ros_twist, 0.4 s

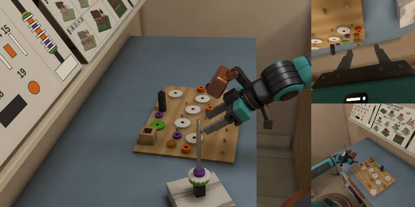R 513 102 946, 79 2 -61, -2 100 1, 65. Camera 423 1002 1564, 22 -83 -52, -97 -22 -7

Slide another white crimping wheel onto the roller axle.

twist: {linear: {x: 0.072, y: -0.209, z: -0.031}, angular: {x: -0.01, y: 0.26, z: -0.04}}
gripper: {position: 0.065}
